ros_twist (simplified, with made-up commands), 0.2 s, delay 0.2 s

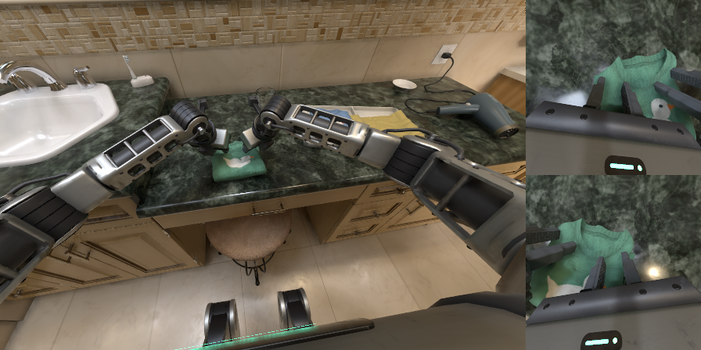R 582 -33 24, 45 29 -84, 54 -84 0, 29. L 582 68 25, 48 -15 -86, -30 -95 0, 30. Base. Head -8 50. Camera 116 -11 430, 64 -9 -77, -14 -99 0

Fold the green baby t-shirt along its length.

right_twist: {linear: {x: 0.080, y: -0.004, z: -0.004}, angular: {x: 0.07, y: -0.07, z: 0.00}}
right_gripper: {position: 0.029}
left_twist: {linear: {x: 0.084, y: -0.006, z: 0.000}, angular: {x: -0.05, y: -0.05, z: 0.00}}
left_gripper: {position: 0.030}
cmd_vel: {linear: {x: 0.000, y: 0.000}, angular: {z: 0.00}}
head: {pan: 0.00, tilt: 0.00}
